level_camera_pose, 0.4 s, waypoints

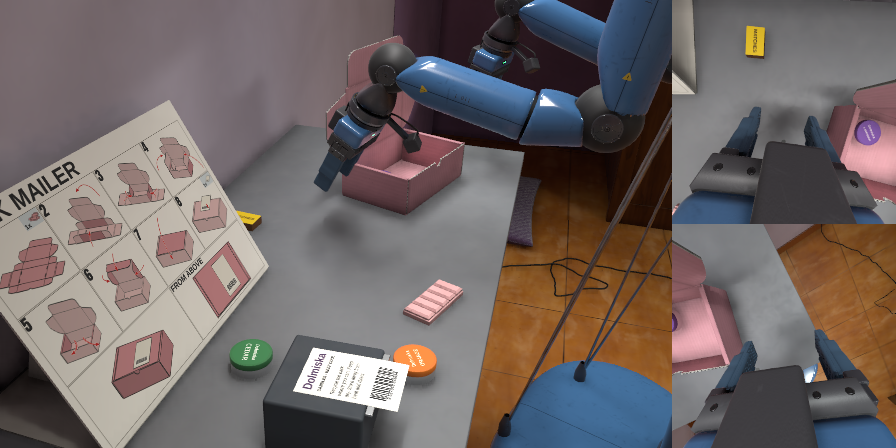R 307 452 1394, -20 97 16, 60 0 80, 84. L 0 472 1058, -40 89 22, 48 0 88, 64. Base. Camera 575, 0 47 88, 100 -1 0
R577613598480597516560500580084 L500618515460589522548500588064 B500500500

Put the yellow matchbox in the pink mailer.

R577613598480597516560499580084 L465632513450584521539500592064
